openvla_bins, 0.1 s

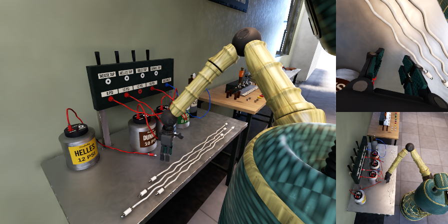R -11 240 917, -7 91 41, -22 38 -90, 50. Base. Camera 638, 0 -92 -39

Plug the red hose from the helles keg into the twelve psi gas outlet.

119 126 138 128 128 128 115 128 128 128
